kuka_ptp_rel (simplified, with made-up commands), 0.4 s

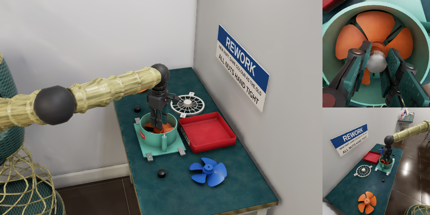R joints 136 50 40 99 -64 -75 -96, 745 -372 90, 0 0 -100, -77 -64 0, 26. Torso joints 463. Camera 319 -1510 1025, 29 76 -58, 93 -36 0

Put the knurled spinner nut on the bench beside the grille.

PTP_REL {A1 -2.39, A2 1.64, A3 4.01, A4 -0.02, A5 -2.13, A6 -2.25, A7 -33.16}
GRIP(22.2)
